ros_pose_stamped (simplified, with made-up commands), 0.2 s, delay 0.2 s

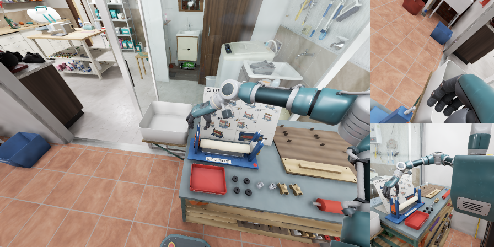R 546 6 191, 0 1 -100, 2 100 1, 47, tips 15 16 125, 21 77 125, 4 78 125, -12 78 122, -27 78 109. Base. Camera 134 8 637, 69 10 -72, 14 -99 0
pose: {position: {x: 0.5462, y: 0.0061, z: 0.1914}, orientation: {x: 0.011, y: 1.000, z: 0.003, w: 0.001}}
gripper: {position: 0.0468}
thumb: {thumb_x: 0.0151, thumb_y: 0.0157, thumb_z: 0.1246}
index: {index_x: 0.0214, index_y: 0.0773, index_z: 0.1253}
middle: {middle_x: 0.0039, middle_y: 0.0775, middle_z: 0.1253}
ring: {ring_x: -0.0122, ring_y: 0.0776, ring_z: 0.1218}
little: {little_x: -0.0272, little_y: 0.0780, little_z: 0.1089}
base: {forward: 0.0000, left: 0.0000, turn_left: 0.000}

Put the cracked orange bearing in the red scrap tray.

pose: {position: {x: 0.5461, y: 0.0065, z: 0.1333}, orientation: {x: 0.011, y: 1.000, z: -0.021, w: -0.001}}
gripper: {position: 0.0339}
thumb: {thumb_x: 0.0162, thumb_y: 0.0288, thumb_z: 0.1226}
index: {index_x: 0.0204, index_y: 0.0694, index_z: 0.1243}
middle: {middle_x: 0.0039, middle_y: 0.0716, middle_z: 0.1243}
ring: {ring_x: -0.0122, ring_y: 0.0738, ring_z: 0.1218}
little: {little_x: -0.0271, little_y: 0.0768, little_z: 0.1089}
